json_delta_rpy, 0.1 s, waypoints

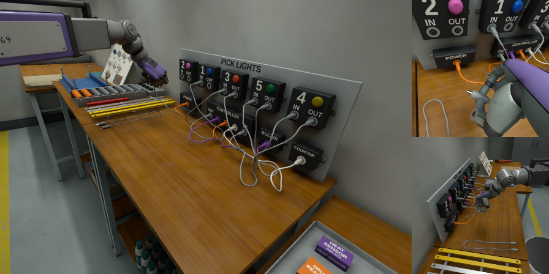R 689 262 167, 13 42 -90, 72 -66 -20, 0, tips 17 37 105, 19 57 102, 7 33 70, -8 28 63, -17 31 56. Base. Camera 257 -513 390, 61 64 -46, 74 -67 6

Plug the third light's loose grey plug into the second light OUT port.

{"arm": {"position": {"x": 56.6, "y": -1.3, "z": 10.5}, "rotation": {"roll": 2.2, "pitch": -0.4, "yaw": -29.5}, "thumb": {"thumb_x": 5.0, "thumb_y": 25.0, "thumb_z": -22.0}, "index": {"index_x": 6.2, "index_y": -21.2, "index_z": -18.7}, "middle": {"middle_x": 0.0, "middle_y": 0.2, "middle_z": 0.0}, "ring": {"ring_x": -0.5, "ring_y": 0.1, "ring_z": -0.8}, "little": {"little_x": 0.2, "little_y": 0.0, "little_z": -0.5}}, "base": {"forward": -0.1, "left": -0.2, "turn_left": 0.0}}
